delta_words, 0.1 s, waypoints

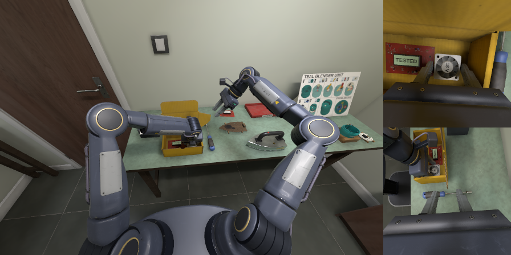R 130 445 526, -54 84 -6, -10 0 99, 40. L -2 620 448, -3 95 31, 100 0 10, 63. Base. Camera 645, 0 74 68, 100 0 0

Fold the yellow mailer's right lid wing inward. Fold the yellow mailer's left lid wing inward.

R right 0 tipaway 0 L up 67 tipaway 0 B500500500
